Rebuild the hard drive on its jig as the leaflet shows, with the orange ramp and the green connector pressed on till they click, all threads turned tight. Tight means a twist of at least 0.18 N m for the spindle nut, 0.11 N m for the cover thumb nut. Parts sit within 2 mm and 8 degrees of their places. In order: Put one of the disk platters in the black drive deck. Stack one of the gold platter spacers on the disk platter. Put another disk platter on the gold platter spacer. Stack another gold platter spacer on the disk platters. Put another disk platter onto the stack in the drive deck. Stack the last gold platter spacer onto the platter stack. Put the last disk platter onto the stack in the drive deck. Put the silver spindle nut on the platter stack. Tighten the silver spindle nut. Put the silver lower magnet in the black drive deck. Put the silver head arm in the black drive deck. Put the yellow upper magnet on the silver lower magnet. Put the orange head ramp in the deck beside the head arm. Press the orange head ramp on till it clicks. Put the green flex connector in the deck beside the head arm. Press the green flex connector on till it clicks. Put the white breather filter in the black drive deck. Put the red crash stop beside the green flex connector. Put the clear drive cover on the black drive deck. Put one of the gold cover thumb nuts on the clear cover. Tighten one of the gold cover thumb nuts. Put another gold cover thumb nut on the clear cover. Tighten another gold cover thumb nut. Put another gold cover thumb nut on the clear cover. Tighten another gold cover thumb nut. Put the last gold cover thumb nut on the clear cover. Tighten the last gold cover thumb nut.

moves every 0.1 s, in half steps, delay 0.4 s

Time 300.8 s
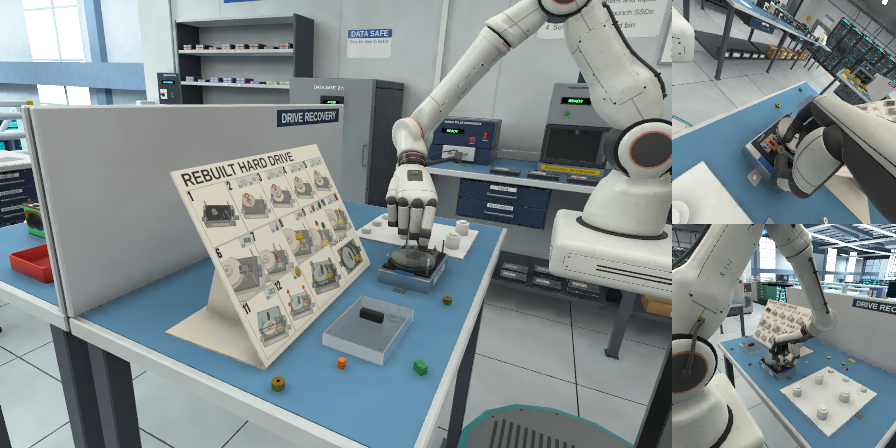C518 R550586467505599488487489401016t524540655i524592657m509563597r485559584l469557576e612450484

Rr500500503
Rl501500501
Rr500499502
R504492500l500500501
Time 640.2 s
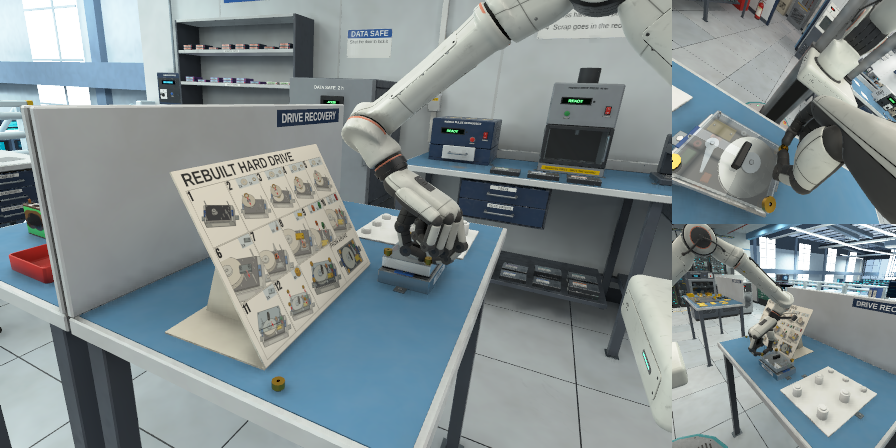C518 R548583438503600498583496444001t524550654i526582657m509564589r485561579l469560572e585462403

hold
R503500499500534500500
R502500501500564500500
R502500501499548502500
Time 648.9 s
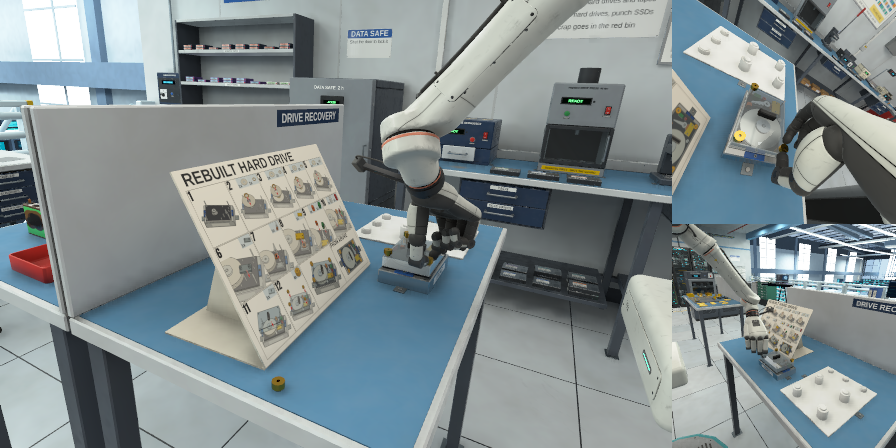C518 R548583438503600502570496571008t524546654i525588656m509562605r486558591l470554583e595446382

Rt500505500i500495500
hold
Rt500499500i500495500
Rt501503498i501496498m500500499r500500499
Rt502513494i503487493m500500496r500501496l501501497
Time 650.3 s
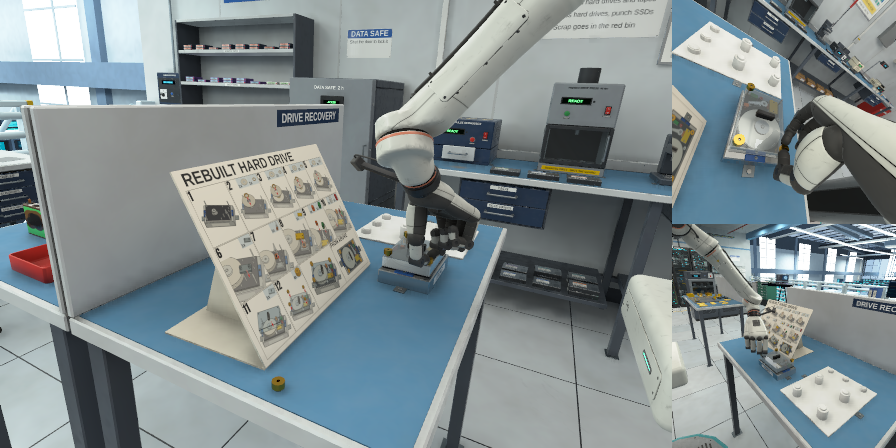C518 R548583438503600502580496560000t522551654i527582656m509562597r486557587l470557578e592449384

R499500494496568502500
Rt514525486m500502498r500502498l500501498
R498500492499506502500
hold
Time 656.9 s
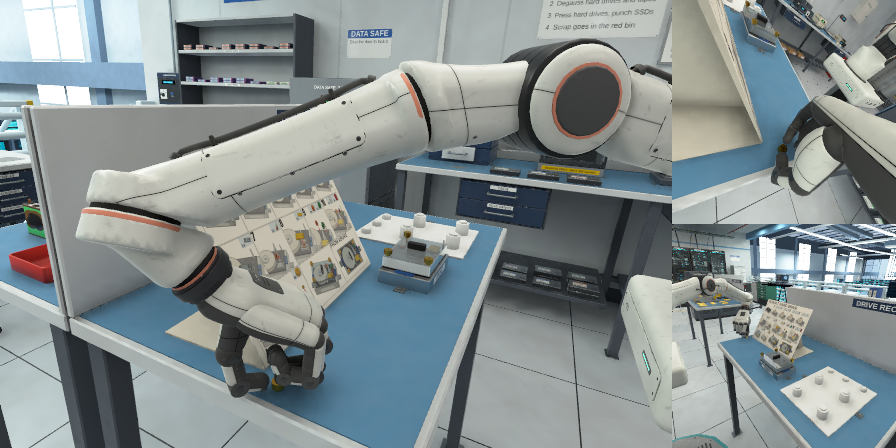C518 R483597362503600502593496538005t524548655i525586657m509562605r486557594l470556585e551503356

Rt501502498i501497498m499500499r500500499l500500499
Rm500500497r500501497l500500497
R503494502t501505498i501496498m500500496r500500496l500500496
R503484502m500500496r500500496
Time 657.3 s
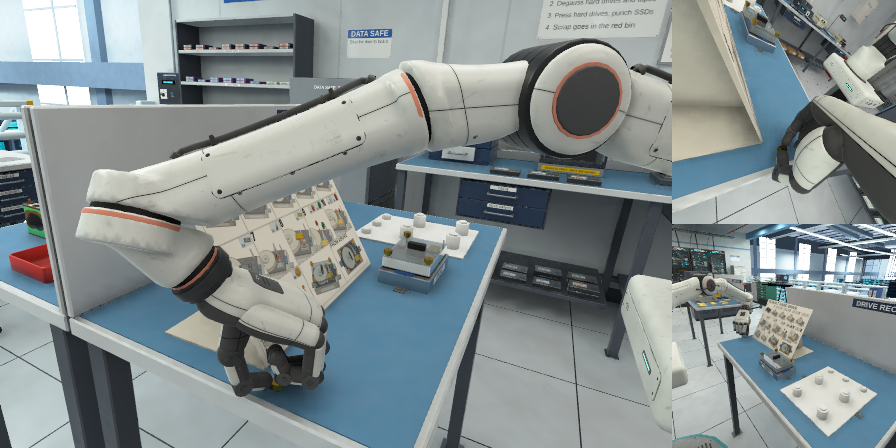C518 R483597362503600502593496538002t524549655i526583658m509562605r486557594l470556585e551503356

R507480504500498500500r500501497l500501498
R515480514500494500500i500496499m500500498l500501498
R526482526500488500500t500505498i500495498m500500498r499501498l500501498
R535482538502484501500i500494498m500500497r499501497l501500498
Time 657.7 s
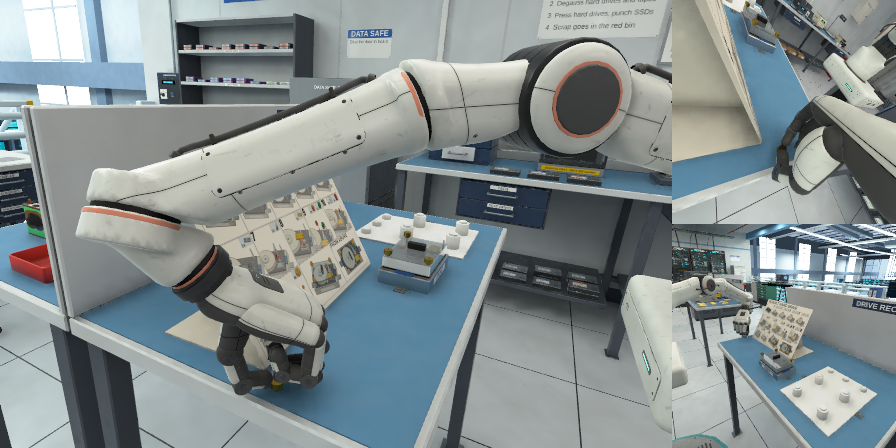C518 R483596362503600502593496538001t525550654i526582656m509562601r486557590l470556581e551502356

R547482550502480501500t500507497i501493497m500500497l501500498
R559484565502474501500
R566484576502472501500t501508497i501492496m500501498r500501498l500501498
R569484583502472501500
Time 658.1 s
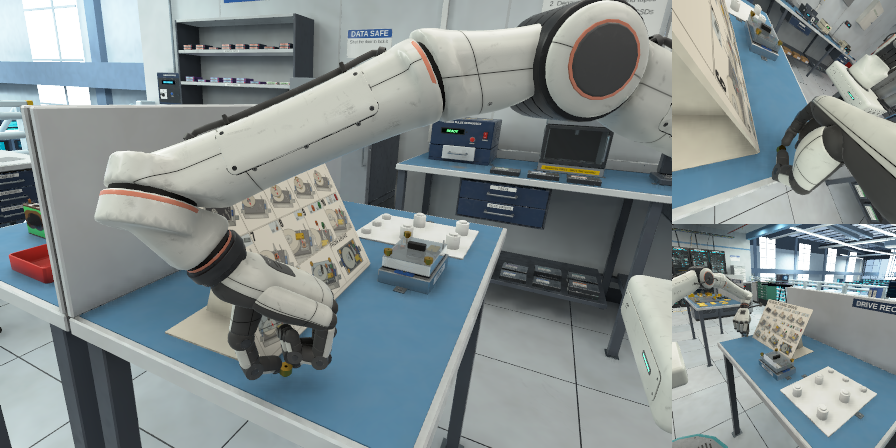C518 R487592366503600502590497543001t524550654i526582657m509562598r486558587l469557579e553494356

R568484587501470498500t502510496i502491495m500501497r500501497l500501498
R568484587501470498500
R568484587502470497500t502511496i502489495m500500497r500501498l501500498
R567482586502472497500
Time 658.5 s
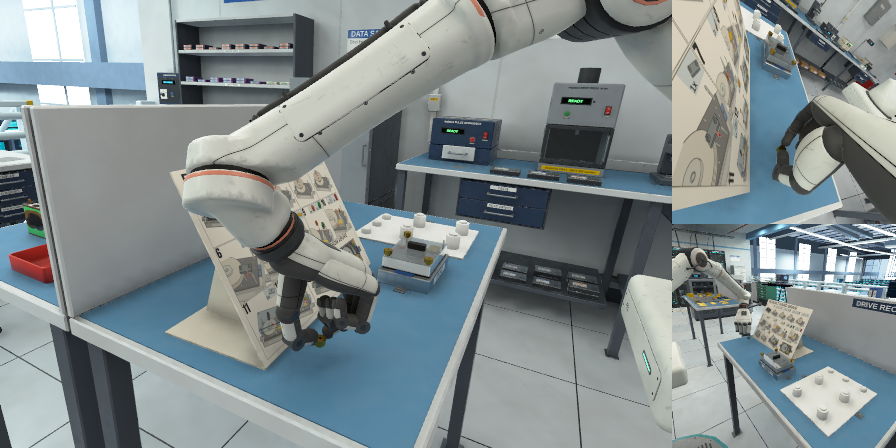C518 R499590381500600503580498560001t524550655i526581657m509563595r486559585l469558577e562475360

R564478587501472498500t501512495i502488494m500500498r500501498l500501498
R565476585503472499500
R567472586503472499500t501512494m500501498r499501498
R567470586503470499500
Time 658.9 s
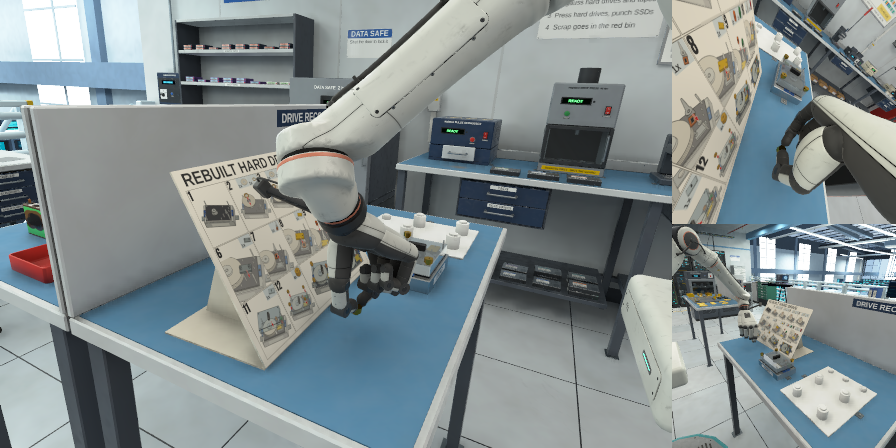C518 R513587400500600502564499577001t524550655i526581657m509563592r486560582l469558575e575459367

R566468583504470498500
R566468583504470498500
R565470585503470499500
R567474586504470500500
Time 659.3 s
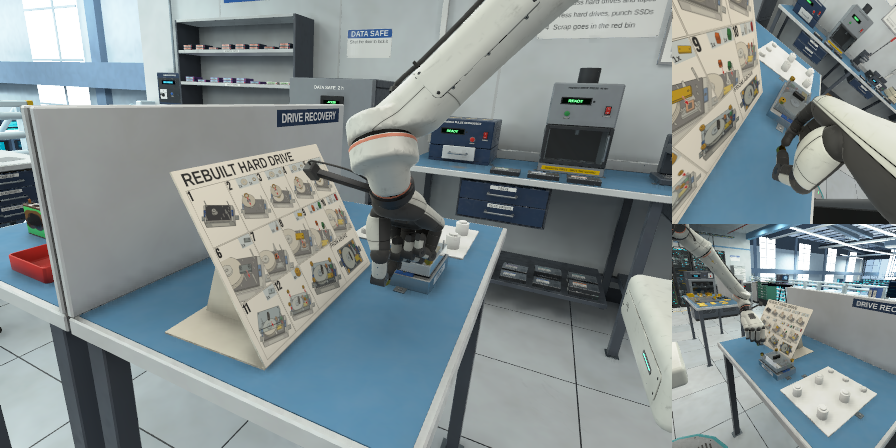C518 R528581420499600501543500590001t524550655i526581658m509564590r485561580l469559573e593446374

R568482584506470499500
R567488586506470499500
R567494586504470500500
R566498583504470500500
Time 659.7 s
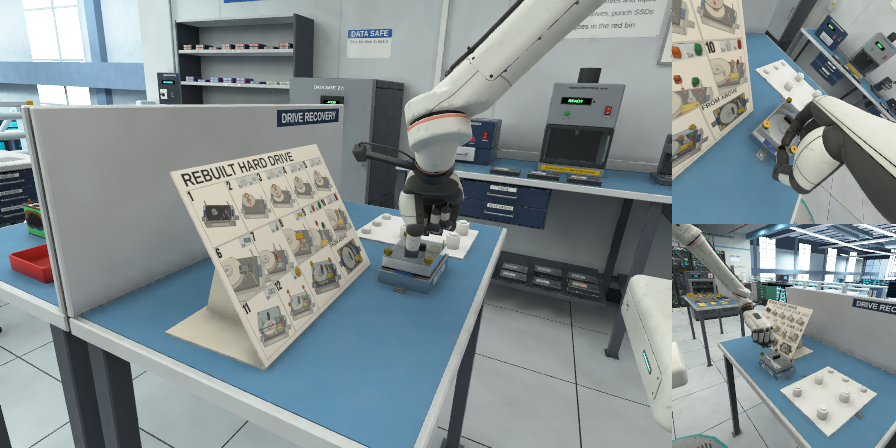C518 R540576436500600500524500597001t524550655i526581658m509564589r485561580l469559573e606441376

R558502574504474500500
R548506563503480499500
R535510545504486498500
R520512529506492499500
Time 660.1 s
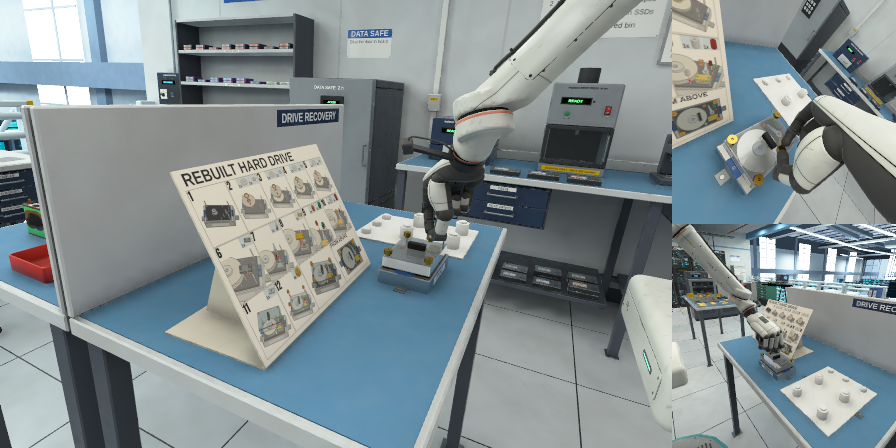C518 R554574454499600501501499600001t524550655i526581658m509564589r485561580l469559573e618437378

R511512516
hold
Rt502510495i502490494m500500499r500501499l501500499
Rt501507497i501493496
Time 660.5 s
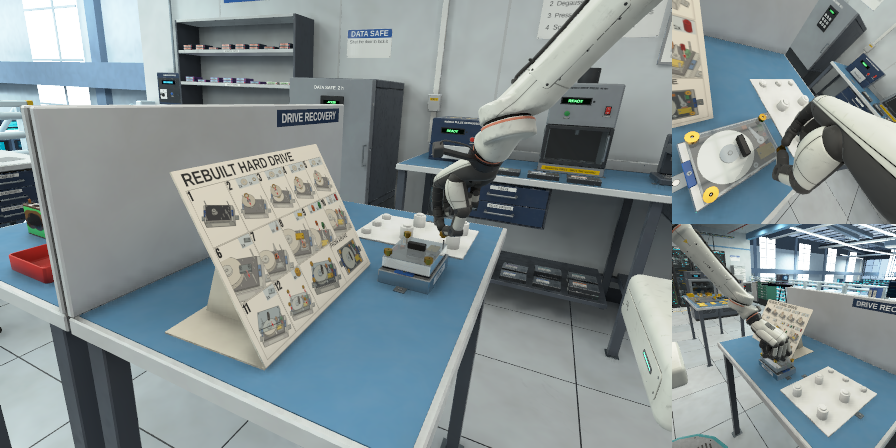C518 R563577467499600502486498599001t524550655i526581658m509564589r485561580l469559573e621437382

Rt501506497i501494497
hold
hold
hold
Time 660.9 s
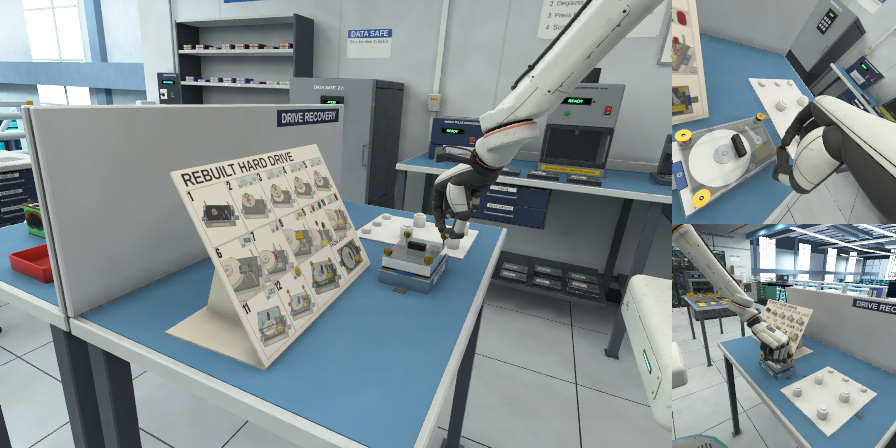C518 R563578467499600503486497599001t524550655i526581657m509564589r485561580l469559573e621437383

R501500498505500496500
R499500497511500490500
R499504497
R498506499
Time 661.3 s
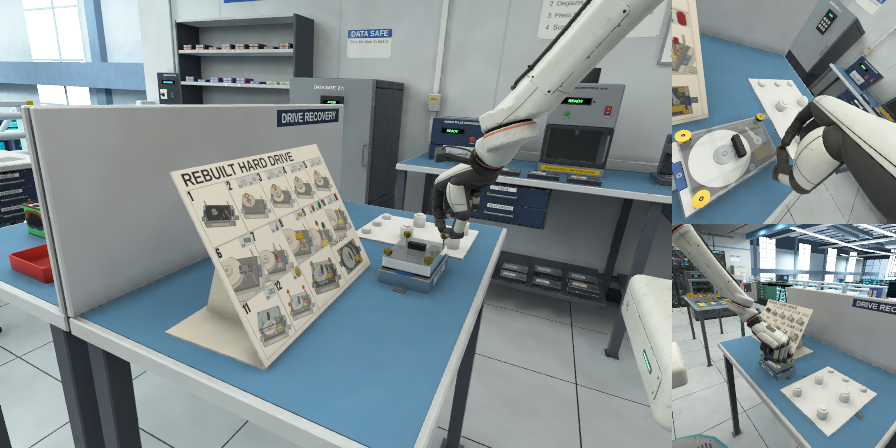C518 R563578468499600503486497599001t524550655i526581658m509564589r485562579l469559572e621437383

R500508500
R501508498
R501508498
R500506500
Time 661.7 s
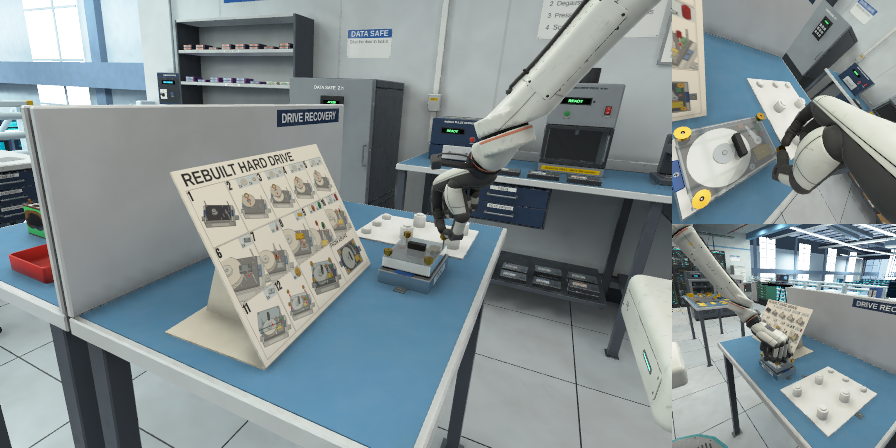C518 R563579468504600508486493599001t524550655i526581658m509564589r485562579l469559572e619438384

R500504500
Ri501494496
Rt501508497i501492496
Rt502509496i502491495
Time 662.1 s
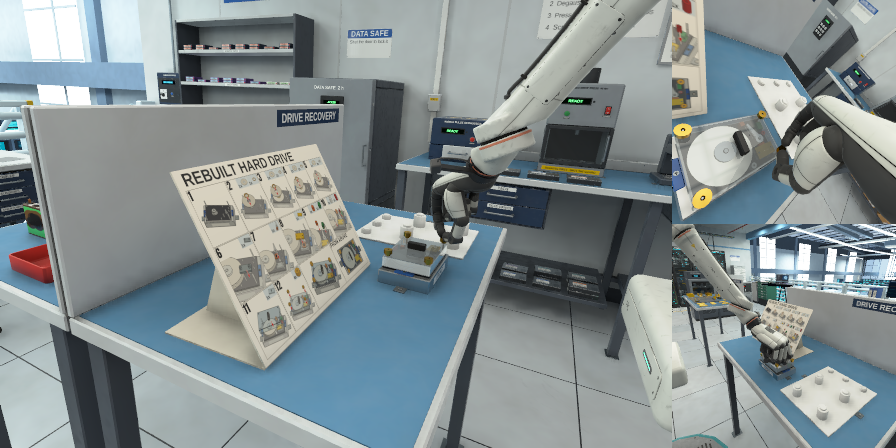C518 R563581468504600508486493599001t524550655i525581658m509564589r485562579l469559572e618438385

Rt502510496i502490495
Rt502511495i502489494
Rt502512495i502488494
hold
R500500500500506500500
R499500502500536500500
R499500502501568498500
R500500500501588498500
R498500499500598500500
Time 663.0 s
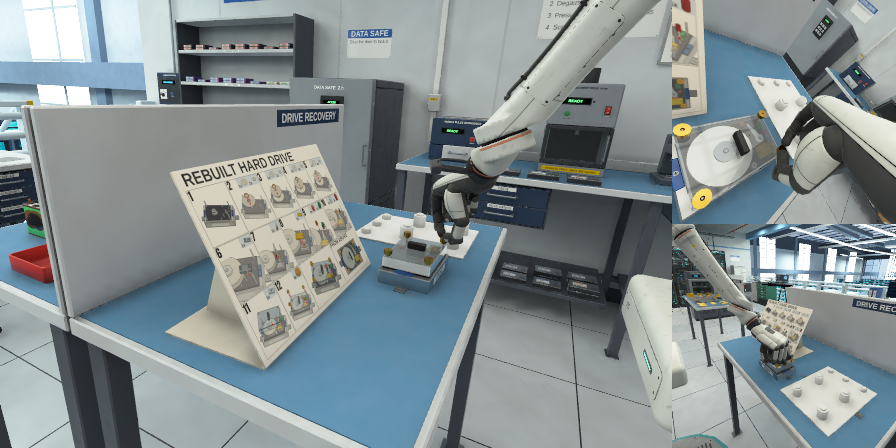C518 R563581468503600508486493599002t524550655i526581657m509564589r485562579l469559572e618438385

R498502499498604499500
R498502499498606499500
R498502499497604501500
R500502500497604501500
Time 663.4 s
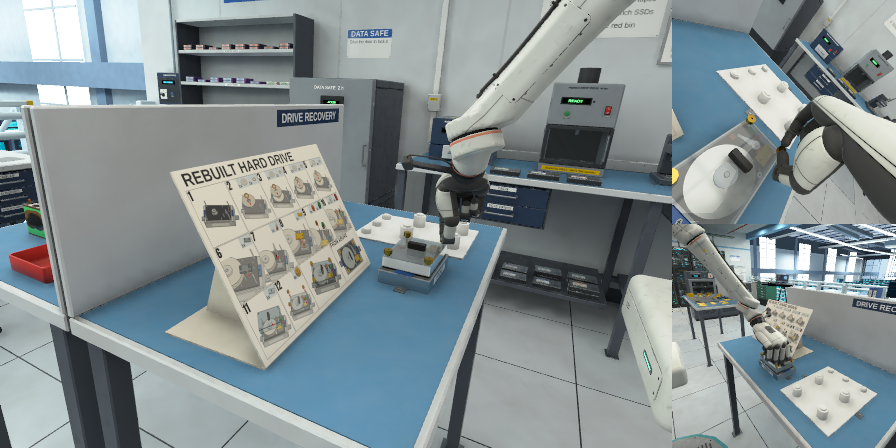C518 R564581468506600507529492595002t524549655i526581658m509564588r485562579l469559572e609442388

R499502502497604501500
R499502502497604501500
R499502502499602502500
R499502502499604502500
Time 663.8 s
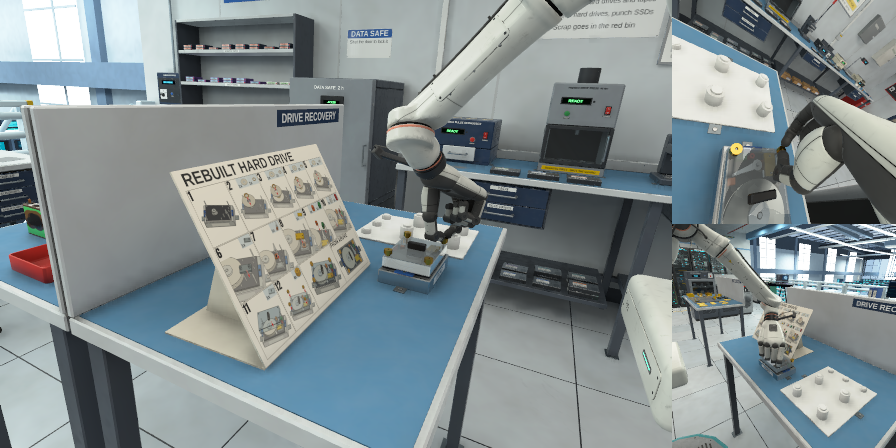C518 R563581467509600499592492538001t523549655i526581658m509564588r485562579l469559572e592455402

R499502502499604502500
R499502502499606502500
R501502503498606503500
R502502501500604504500
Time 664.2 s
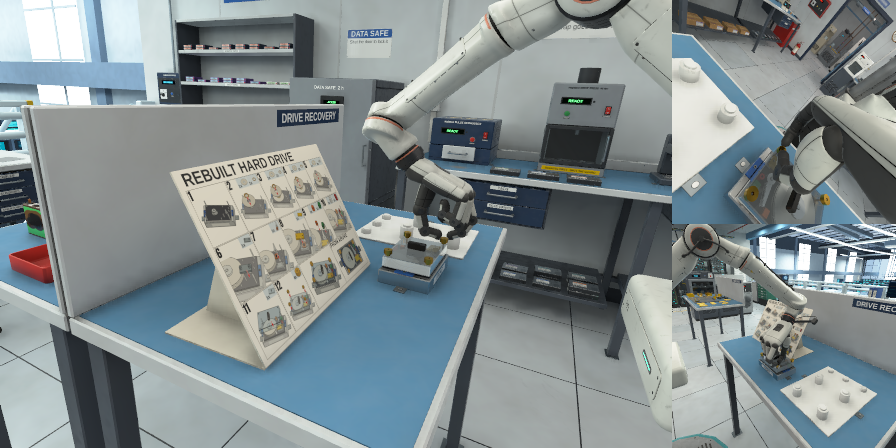C518 R563581467507600494596492472001t523550655i525581658m509564588r485562579l469559572e589465413

R502500501500578504500
R502500501498536503500
hold
hold
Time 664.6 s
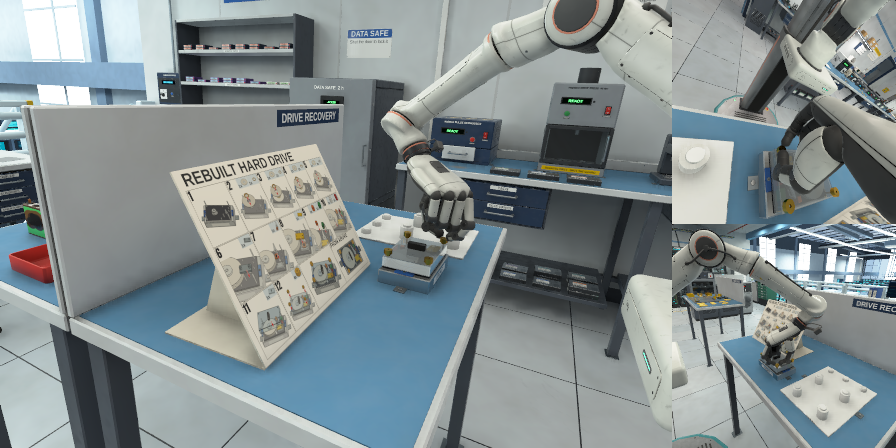C518 R562581467501600492548492412001t523550655i525582658m509564588r485562579l469559572e595471424

Rt503508496i502491495
Rt501502499i501497499
Rt500499500i500501500
Rt499498500
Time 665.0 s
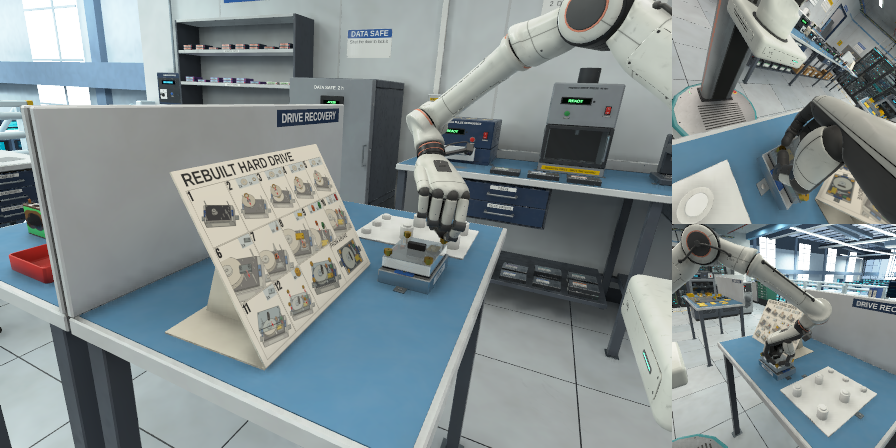C518 R562581467498600491514491401001t524550655i525582658m509564588r485562579l469559572e601469427

Rt499497500i499503500
Rt500497500
Rt500496500i499506500m500499503r500499502l500499502
Rt501498499m500498509r500497505l501498505
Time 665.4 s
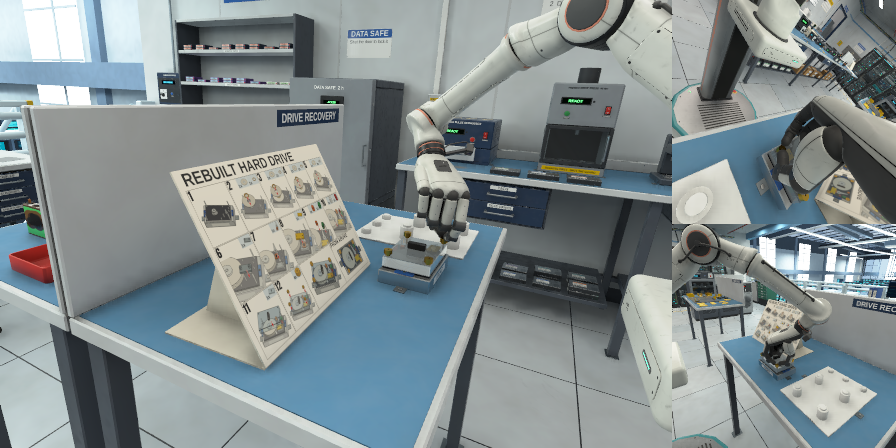C518 R562581467497600491515492401002t524549655i526582657m509564588r485562579l469559572e601469427

Ri500502499m500498512r500497509l502496506
Rm500498510r500499506l501498507
Rm500500503r500500505
R501498498500496500500m500500503r500500503l500500505
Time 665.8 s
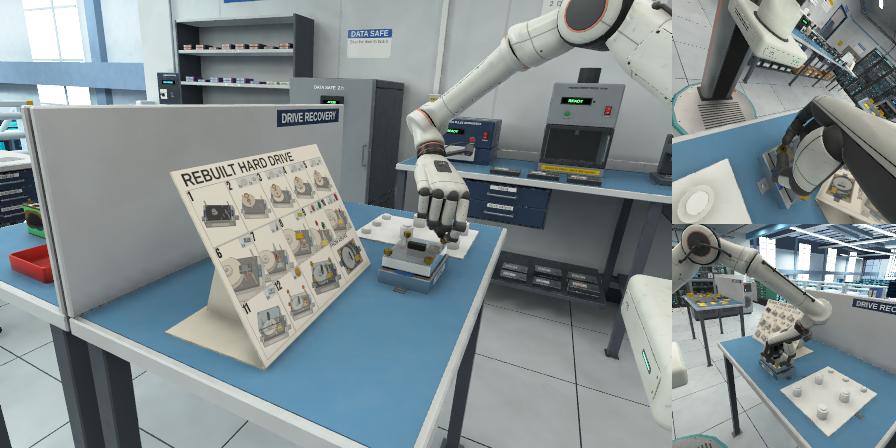C518 R562581467497600491515492401008t524546655i525587657m509563590r486561581l469559573e601469427

R501500498503490499500m500500503r500500503l501500502
R499500497503478499500m500500503r500500503l501500502
R500500496501462498500m499501503l501500502
R500502496503434499500r500499502
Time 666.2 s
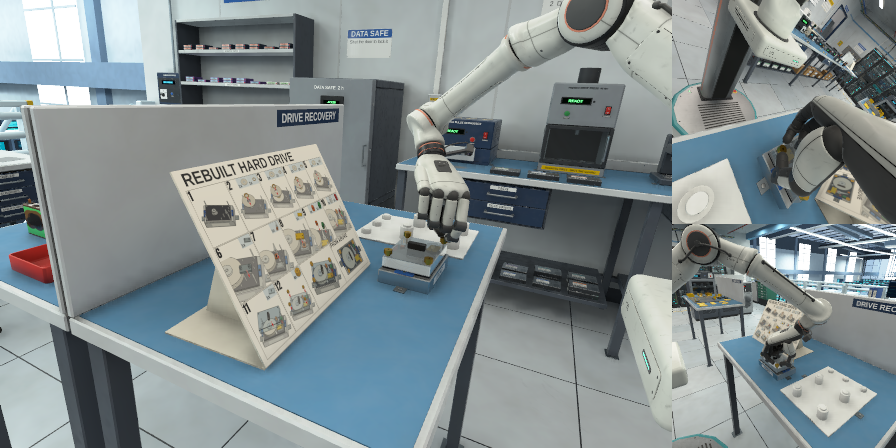C518 R562581467497600491515492401008t524545654i525588657m509561601r486559589l469556581e601469427

R500502496504410498500
R500502496507402497500r500499501
R500502496507402497500
R503502495506402499500
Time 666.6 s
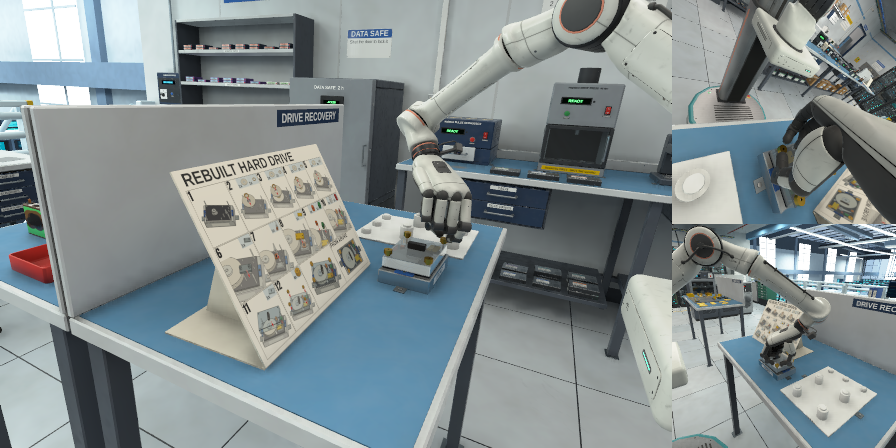C518 R562582467499600492545493411008t524545654i525588657m509562605r486558593l470556584e596470424

R502502497506398499500
R504500498504398500500
R504498498503400499500
R504496498503402499500
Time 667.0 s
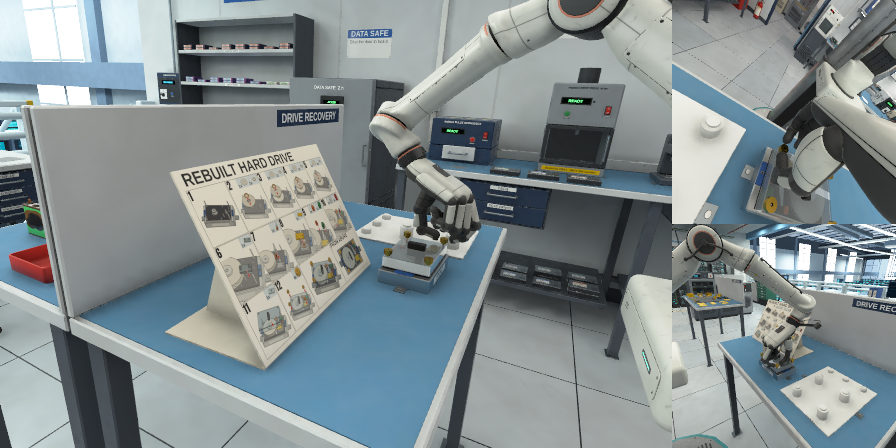C518 R563582467503600496589496455008t524545654i525588657m508562605r486557594l470556585e591467417

R504498498503400499500
R503498499503400499500
R503498499503398499500
R503496499502400501500
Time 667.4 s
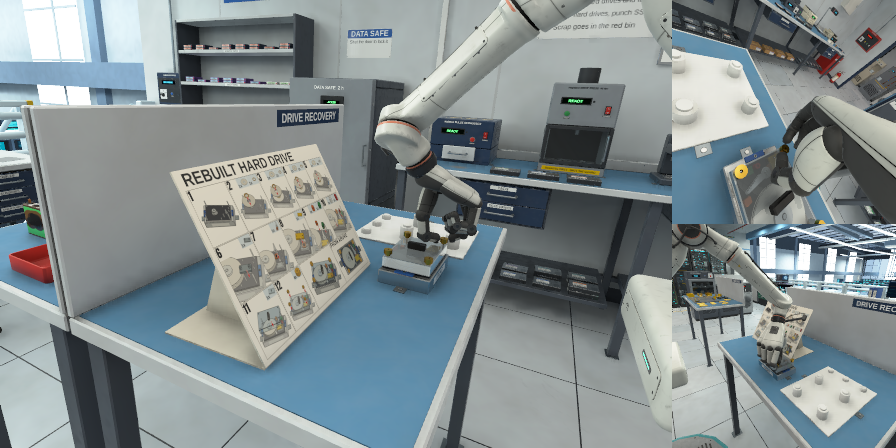C518 R563583467503600500595497530008t524545654i525588657m508562605r486557594l470556585e593456403

R504498498502410501500
R505498496502446501500
hold
hold
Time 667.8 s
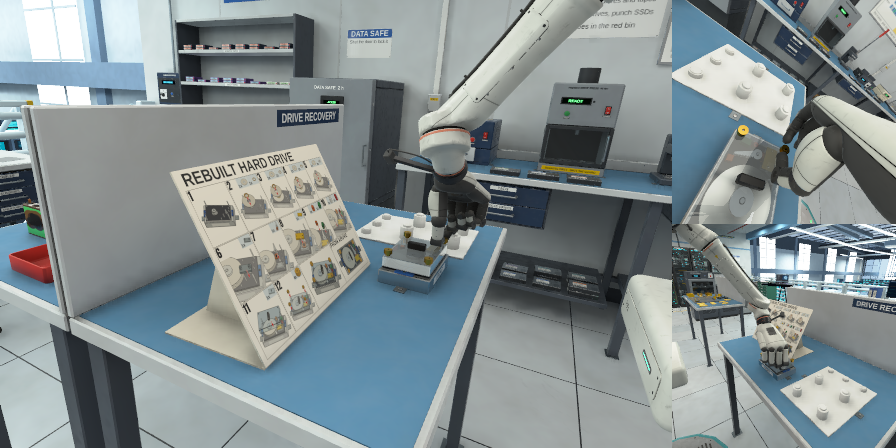C518 R563583468503600502549497587008t524545654i525588657m508562605r486557594l470556585e604445392

R501500498
R501500498500500500500
hold
hold
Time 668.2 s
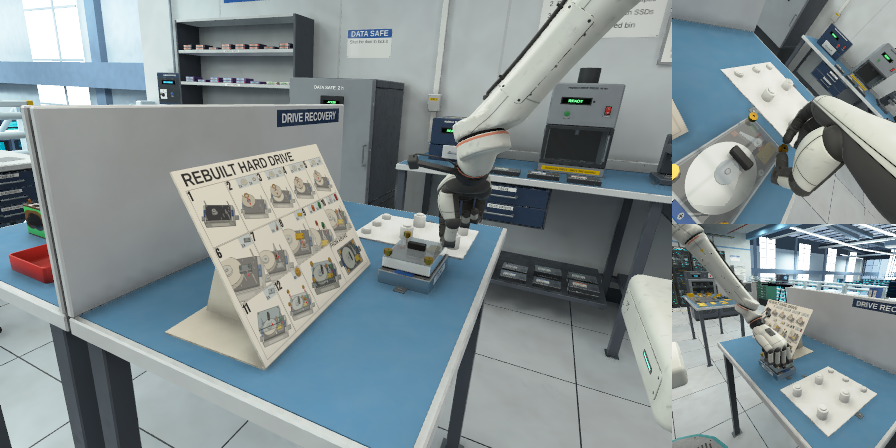C518 R564583467501600503518497598008t524545654i525588657m508562605r486557594l470556585e612440387

Rt500503501i500496500
Rt500505501i500495500
Ri500495500
Rt500504500i501494500
Rt500502498i501496498l500500499
Rt501509495i502489494m500500496r500500497l500500497
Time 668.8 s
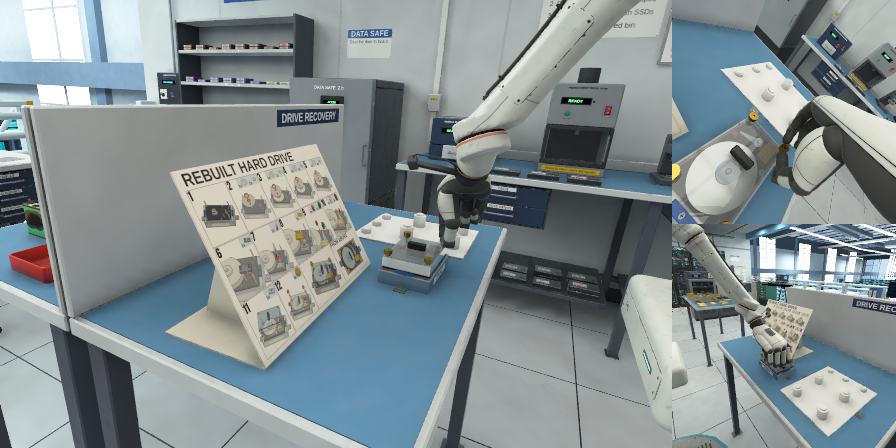C518 R563583467501600503518497598006t524547655i525587657m508562605r486557594l470556585e612440387

Rt502516491i503483490r500500496l501500496
Rt502518491i503482490m500500495r500500496l501501496
R500498500500510500500t502519491i503481490m500500495r500500496l501501496
R500496500500550500500r500500496l501501496
R500496500502588501500m500500496r500501496
R498498499500604500500m500500496r500501496l500501497
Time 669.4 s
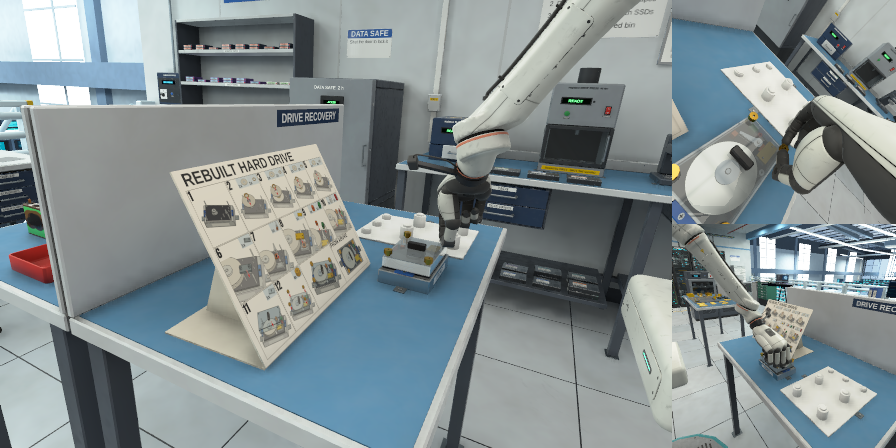C518 R564583467501600503518497598000t525550654i526582656m509562602r486557591l470556582e612440388

R499498497497608501500
R498498499497608501500i504482489m500500496r500501496l500501497
R498498499498608499500m500500496l500501497
R498498499498608499500
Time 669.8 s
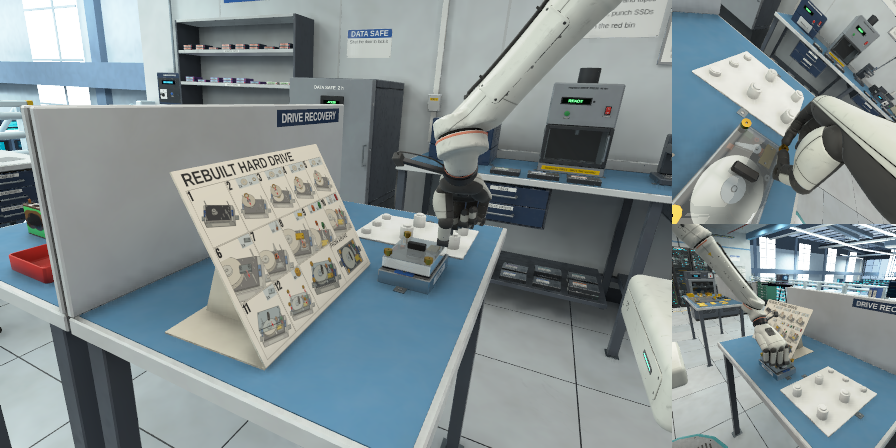C518 R564583467502600503551496586000t524551654i526582657m509562597r486557586l470557577e606444390

R499498502499606502500t505519491m500502498r499502498l500501498
R499498502499608502500
R499498502499608502500
R501498503498608503500
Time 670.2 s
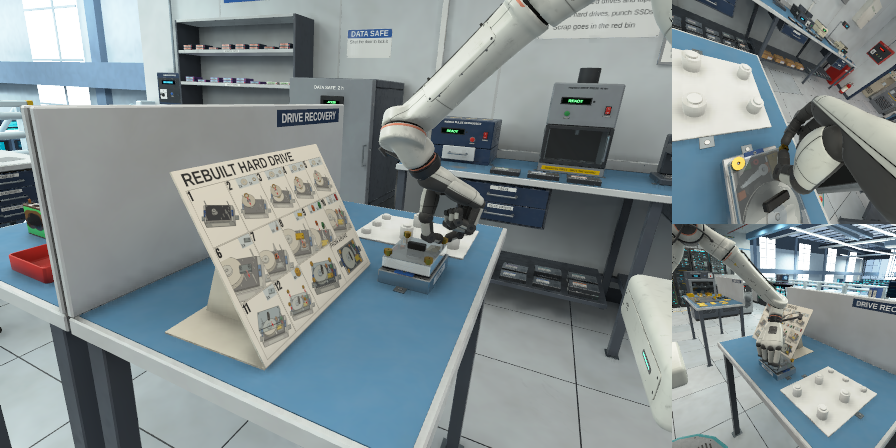C518 R563583467504600502598496521000t523551654i528582657m509562592r486559582l469558574e592455402

R501498503498610503500
R501498503498608503500
R501498503498596503500
R502498501498560503500
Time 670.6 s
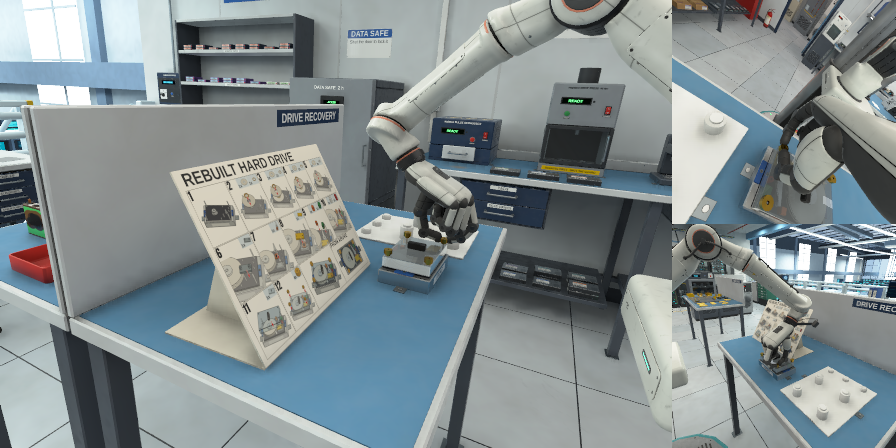C518 R562583467504600499577496436000t523551654i529582657m509564590r486560580l469559572e592468419

Rt506518491m500500499r500501499
R501498498501502503500
hold
R503498499
